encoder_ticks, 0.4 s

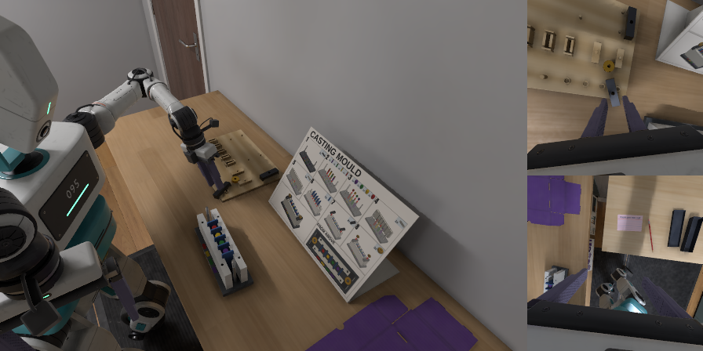R joints 144 62 -101 109 -52 115 -71, 319 -300 314, 0 0 -100, -82 -57 0, 128. L joints 93 81 -92 133 -100 78 -74, 389 309 59, 27 -5 -96, 77 -59 25, 35. Torso joints 330. Base. Camera 599 -490 822, -4 74 -67, 100 6 0
3687,2752,894,3293,1454,3358,1237,128,3104,2972,998,3559,908,2937,1207,35,330,0,0,2048

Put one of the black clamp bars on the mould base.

3687,2752,894,3294,1453,3358,1237,128,3078,3006,985,3596,849,2882,1277,35,330,0,0,2048
